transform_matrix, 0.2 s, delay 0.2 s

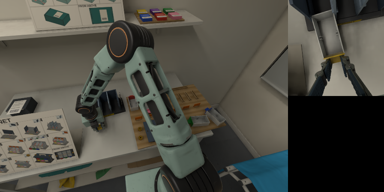R 417 305 51, 14 3 -99, 20 -98 -1, 26. Base. Head -12 47. Camera -3 118 739, 66 -14 -73, -21 -98 0
matrix: 0.971 0.195 0.140 0.417 0.193 -0.981 0.033 0.305 0.144 -0.005 -0.990 0.051; gripper: 0.026
base: 0.000 0.000 0.000
head: -0.211 0.824

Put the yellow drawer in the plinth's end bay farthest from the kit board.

matrix: 0.975 0.170 0.141 0.423 0.167 -0.985 0.031 0.308 0.144 -0.007 -0.990 0.051; gripper: 0.000
